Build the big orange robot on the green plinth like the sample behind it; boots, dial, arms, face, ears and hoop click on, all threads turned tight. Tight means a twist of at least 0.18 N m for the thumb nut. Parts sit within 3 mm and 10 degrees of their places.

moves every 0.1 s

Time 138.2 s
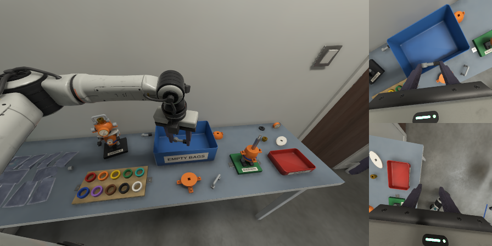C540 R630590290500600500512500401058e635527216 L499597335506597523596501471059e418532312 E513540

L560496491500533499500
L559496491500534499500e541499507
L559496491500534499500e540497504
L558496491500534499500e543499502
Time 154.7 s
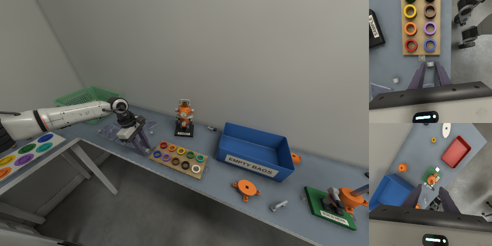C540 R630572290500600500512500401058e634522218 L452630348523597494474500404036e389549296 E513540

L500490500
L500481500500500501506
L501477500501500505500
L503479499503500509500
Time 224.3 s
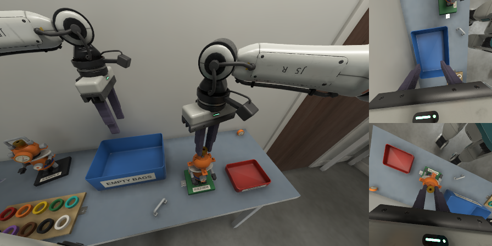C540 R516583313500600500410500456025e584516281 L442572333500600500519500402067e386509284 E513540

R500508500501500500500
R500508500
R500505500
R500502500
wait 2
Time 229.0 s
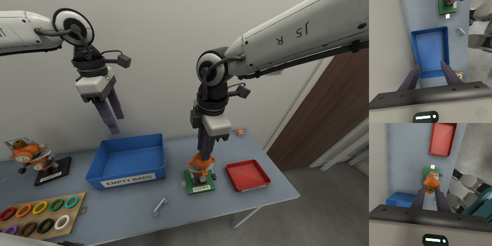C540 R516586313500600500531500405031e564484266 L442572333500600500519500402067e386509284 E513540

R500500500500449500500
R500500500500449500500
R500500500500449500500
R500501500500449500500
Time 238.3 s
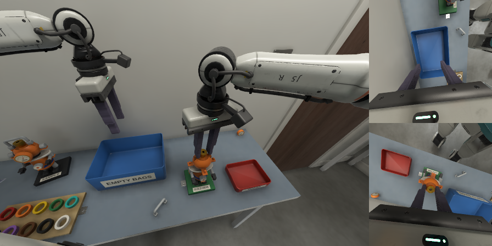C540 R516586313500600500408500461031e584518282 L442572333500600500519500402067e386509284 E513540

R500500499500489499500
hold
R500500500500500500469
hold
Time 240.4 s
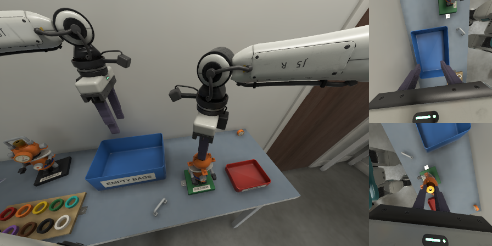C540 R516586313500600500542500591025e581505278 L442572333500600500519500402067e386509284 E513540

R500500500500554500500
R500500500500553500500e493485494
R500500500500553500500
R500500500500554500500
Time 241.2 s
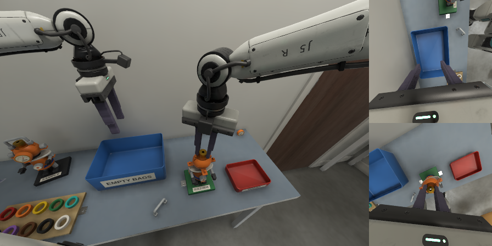C540 R516586313499600500589500454025e574493272 L442572333500600500519500402067e386509284 E513540

R500500500500553500500
R500501500500553500500
R500501500500554500500
R500500500500554499500
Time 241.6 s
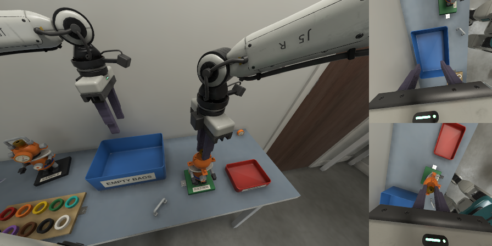C540 R516586313499600500528500404025e568487268 L442572333500600500519500402067e386509284 E513540

R500500500500550499510
R500500500500531500506
R500500500500511500500
hold
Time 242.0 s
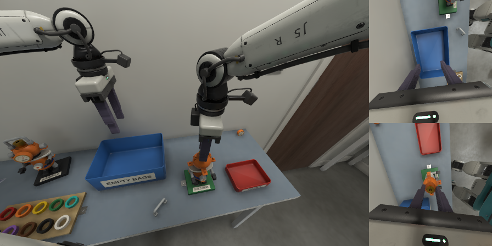C540 R516586313500600500490500401031e563484265 L442572333500600500519500402067e386509284 E513540

R500500500500496500500
R500500500500477500500
R500500500500457500500
R501500501500448500500e515511509
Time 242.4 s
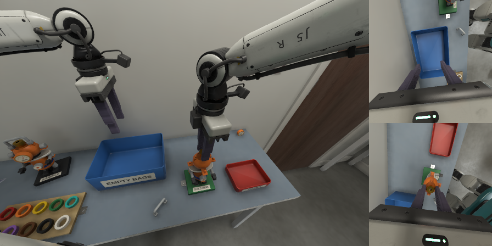C540 R516586313500600500532500405031e566486267 L442572333500600500519500402067e386509284 E513540

R501500500500447500500
R500500500500447500500
R500501500500446500500
R500500500500446500500
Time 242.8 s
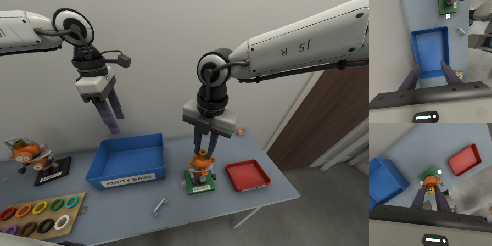C540 R516586313500600500591500458031e573492272 L442572333500600500519500402067e386509284 E513540

R500500500500447500500
R500500500500447500500
R500500500500447500500e508513506
R500500500500447500500
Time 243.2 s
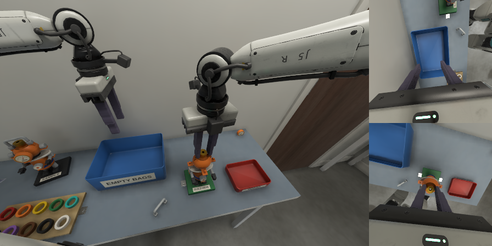C540 R516586313500600500593500536031e577499275 L442572333500600500519500402067e386509284 E513540

R499500500500447500500
R500501500500446500500
R500500500500446500500e506512505
R500500500500447500500
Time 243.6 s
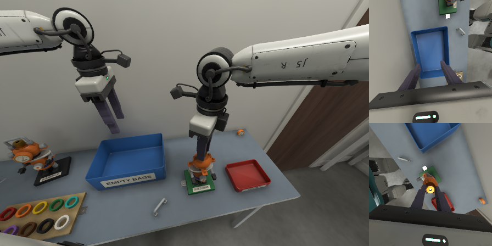C540 R516586313500600500538500592031e580505277 L442572333500600500519500402067e386509284 E513540

R500500500500447500500
R500501500500446500500
R500500500500446500500e503509503
R500500500500447500500
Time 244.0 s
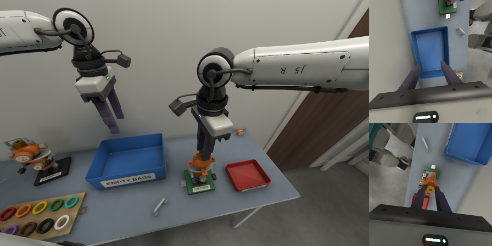C540 R516586313500600500460500592031e582510279 L442572333500600500519500402067e386509284 E513540

R500500500500447500500
R500500500499447500500
R500500500500447499500
R500500500500446500500e501507502
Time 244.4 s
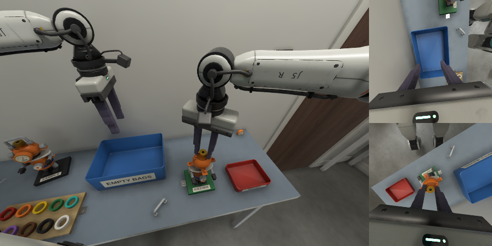C540 R516586313500600500406500535031e584515281 L442572333500600500519500402067e386509284 E513540

R500500500500446500500
R500500500500447500500
R500501499500450500500
R500500500500469499500
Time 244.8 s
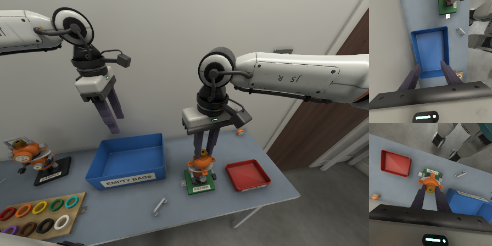C540 R516586313500600500407500462031e584519282 L442572333500600500519500402067e386509284 E513540

R500500500500489500500
hold
R500500500500500500469
hold
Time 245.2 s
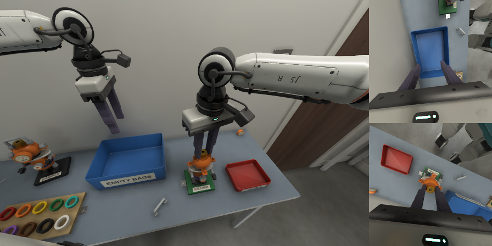C540 R516586313500600500409500458031e584519282 L442572333500600500519500402067e386509284 E513540

hold
hold
hold
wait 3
R500500500500522500500
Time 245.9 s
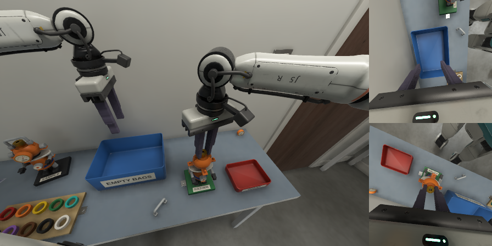C540 R516586313500600500407500462024e584519282 L442572333500600500519500402067e386509284 E513540

R500500500500545500500e500490497
R500500500500553500500
R500500500500553500500
R500500500500554500500
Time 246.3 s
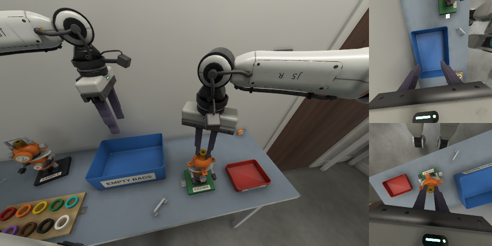C540 R516586313500600500408500539023e584515281 L442572333500600500519500402067e386509284 E513540

R500500500500554500500
R500500500500553500500e497487496
R500500500500553500500
R500500500500554500500
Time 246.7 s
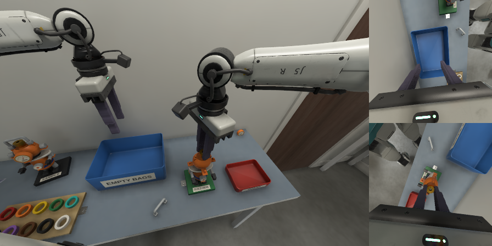C540 R516586313500600500464500593023e583511280 L442572333500600500519500402067e386509284 E513540

R500500500500554500500
R500500500500554500500
R500500500500553500500e495486495
R500500500500553500500
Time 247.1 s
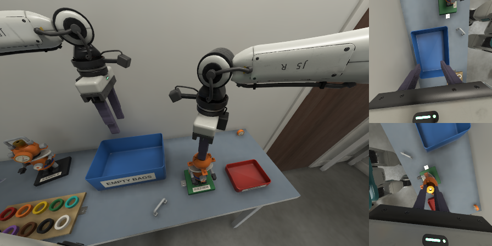C540 R516586313500600500542500591023e581506278 L442572333500600500519500402067e386509284 E513540

R500500500500554500500
R500500500500554500500
R500500500500553500500e492485494
R500500500500553500500
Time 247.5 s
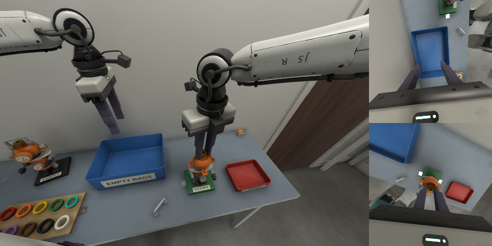C540 R516586313500600500595500532023e578500276 L442572333500600500519500402067e386509284 E513540

R500500500500554500500
R500500500500554500500
R500500500500553500500e489485491
R500500500500553500500
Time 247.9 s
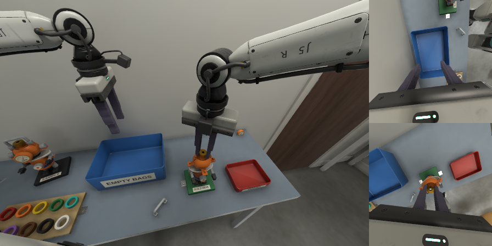C540 R516586313500600500589500454023e574494273 L442572333500600500519500402067e386509284 E513540

R500500500500554500500
R500500500500554500500
R500500500500553500500
R500500500500553500500
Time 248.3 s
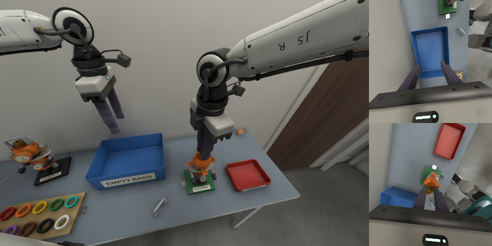C540 R516586313500600500528500404023e568488269 L442572333500600500519500402067e386509284 E513540

R500500500500550500510
R500500500500531500507
R500500500500511500500
hold
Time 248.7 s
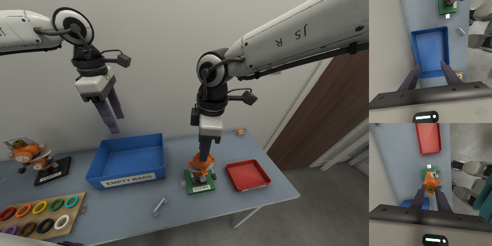C540 R515586313499600500490500401033e564484266 L442572333500600500519500402067e386509284 E513540

R501500500500496499500
R500500500500477499500e504503503
R500500500500457500500
R500500500500448500500
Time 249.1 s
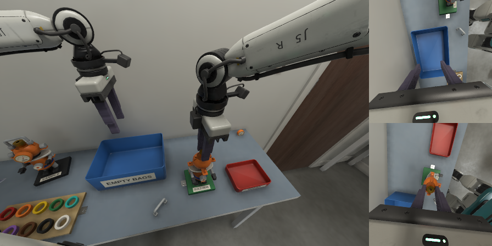C540 R516586313500600500532500405030e566486268 L442572333500600500519500402067e386509284 E513540

R501500500500447500500
R500500500500447500500
R500500500500446500500
R500500500500446500500
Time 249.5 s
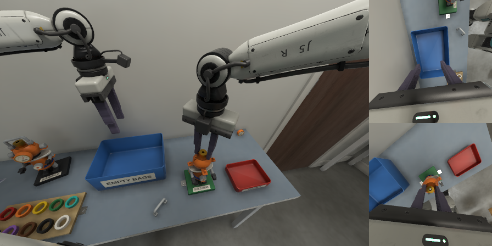C540 R516586313500600500591500458030e573493272 L442572333500600500519500402067e386509284 E513540

R500501500500447500500
R500501500500447500500e509513507
R500500500500447500500
R500500500500447500500
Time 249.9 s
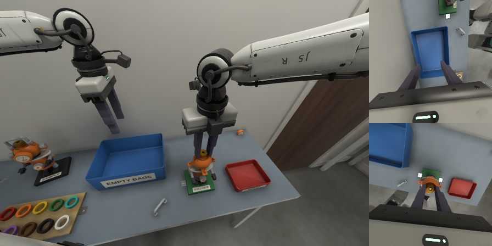C540 R516586313500600500593500536030e578499275 L442572333500600500519500402067e386509284 E513540

R500500500500446500500
R500500500500446500500e505512505
R500500500500447500500
R499500500500447500500
